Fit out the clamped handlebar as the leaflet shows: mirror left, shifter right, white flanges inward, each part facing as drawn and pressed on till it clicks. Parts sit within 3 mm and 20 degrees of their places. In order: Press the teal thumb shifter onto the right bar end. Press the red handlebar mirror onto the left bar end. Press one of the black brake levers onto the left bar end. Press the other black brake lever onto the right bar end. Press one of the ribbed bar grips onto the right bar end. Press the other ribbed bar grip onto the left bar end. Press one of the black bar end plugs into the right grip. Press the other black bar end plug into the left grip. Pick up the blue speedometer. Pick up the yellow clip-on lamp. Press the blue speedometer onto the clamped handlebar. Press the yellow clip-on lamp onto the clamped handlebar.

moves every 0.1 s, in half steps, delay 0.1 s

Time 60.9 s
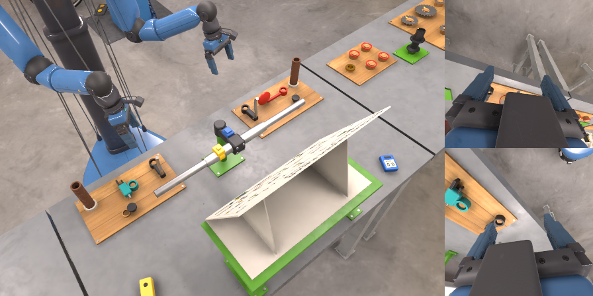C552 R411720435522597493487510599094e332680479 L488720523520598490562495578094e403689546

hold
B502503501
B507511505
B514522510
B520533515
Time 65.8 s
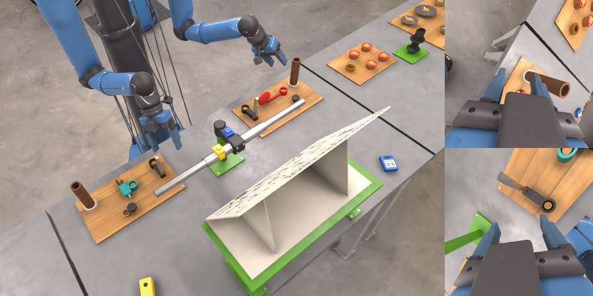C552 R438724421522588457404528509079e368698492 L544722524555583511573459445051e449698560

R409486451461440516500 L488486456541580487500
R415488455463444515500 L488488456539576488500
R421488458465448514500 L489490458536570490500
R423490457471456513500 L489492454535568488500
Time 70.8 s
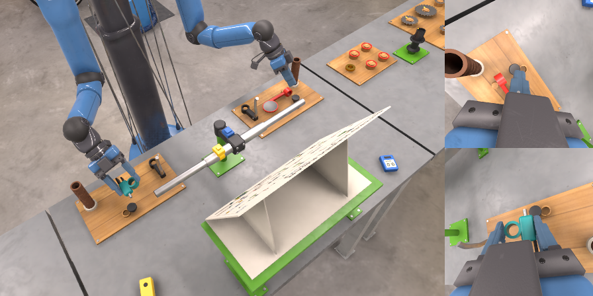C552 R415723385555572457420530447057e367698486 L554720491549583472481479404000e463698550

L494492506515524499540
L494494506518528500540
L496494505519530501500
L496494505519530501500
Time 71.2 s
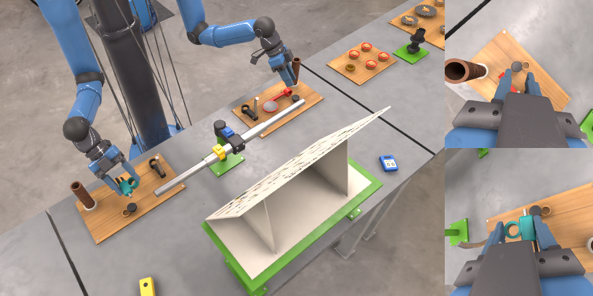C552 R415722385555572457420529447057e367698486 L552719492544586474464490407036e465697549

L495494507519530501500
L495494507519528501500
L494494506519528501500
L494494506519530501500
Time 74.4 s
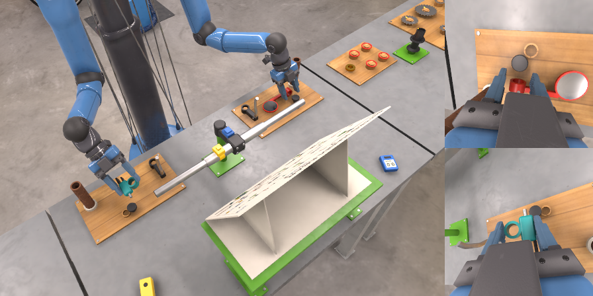C552 R415722385555572457420529447057e367698486 L554737494530595488416520450048e471696545

L500500500500500500460
L500498500500500500468
hold
R501496497 L500490500
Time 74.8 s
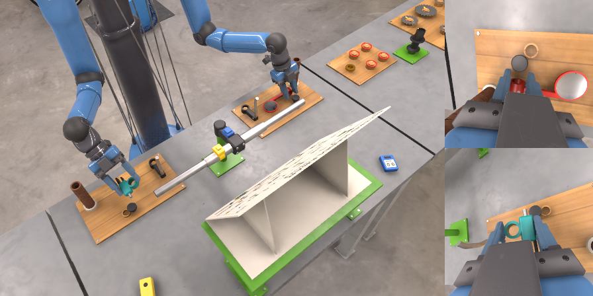C552 R415722385555572457420529447057e367698486 L554737494530595488416520450032e471696545

R505494493502500499500 L500476500
R509492486504500495500 L501462493496498502500
R511490483509502491500 L505452479487492505500
R511488483513504486500 L507458471480486509500
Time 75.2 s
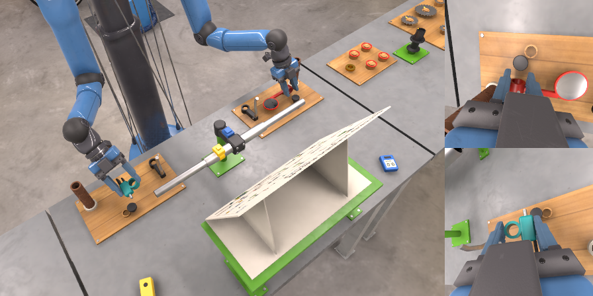C552 R416722383556572459421531448057e368698484 L554732494529595487416519449032e472695544

R512488485514502484500 L507472471474482511500
R513488486516502483500 L505482475470480511500
R511488487518504483500 L506484477470478511500
R511488487518504483500 L506484477470478511500
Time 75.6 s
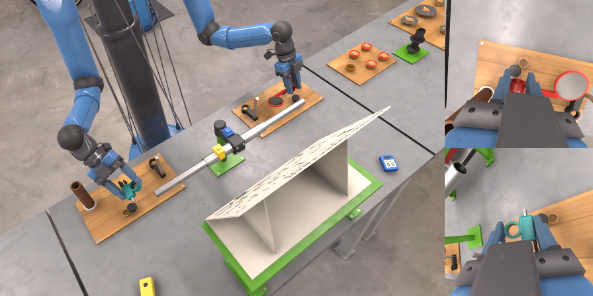C552 R419719379563569465424546453057e369697477 L555725487525593473423502437032e476694543

R510488485516502483500 L505484475470480511500
R510488485516502483500 L506484477470480511500
R510490485517504482500 L507484476470480511500
R511488487517504482500 L507484476470480511500
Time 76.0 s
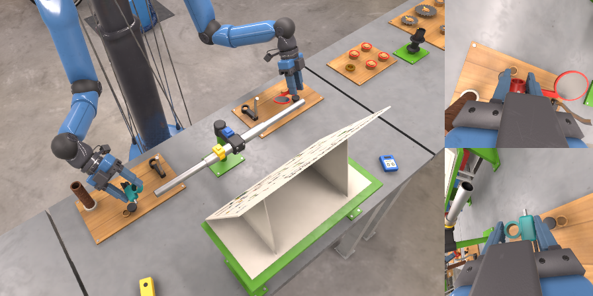C552 R421717376572564472431561462057e369695470 L557722482522587456435480427032e476694544

R511488487516504483500 L506482477469478510500
R510488485516504483500 L507482478469478510500
R510488485516502483500 L507482478470480511500
R510488485517502482500 L507482478470480511500
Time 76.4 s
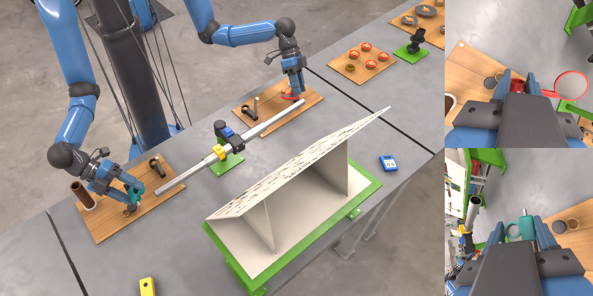C552 R424715373579557478439575473057e369694465 L558718476524577441450458425032e475695546

R512486485517504482500 L508482477472480511500
R510486485517504484500 L508480477470480511500
R510486485517502484500 L508480477470478511500
R510488485517502482500 L508482477470478511500
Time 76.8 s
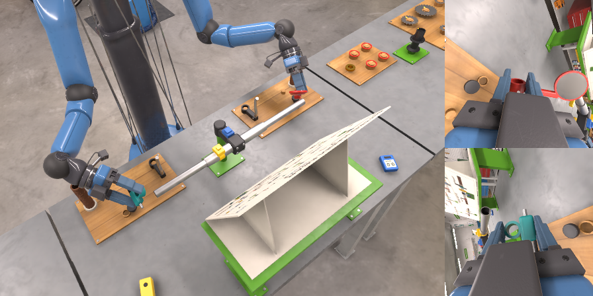C552 R427712370586548483449585485057e369692459 L560714471528565429466437430032e474695547

R510488485517504482500 L507482478469480510500
R510488485516504483500 L508480480469480510500
R509486484516504483500 L510480481472480511500
R509486484517504482500 L510482481472478511500
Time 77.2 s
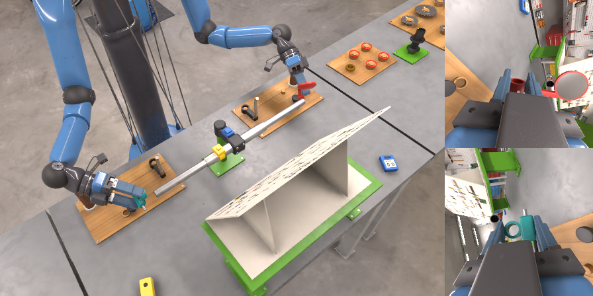C552 R429710366591538487461592497057e369689454 L562710466535550421483420442032e471696548

R510486485517504482500 L510482481470478511500
R510488485516502483500 L509480482470480511500
R511486483517502484500 L509480482469480510500
R513484482515504485500 L509480479471480509500
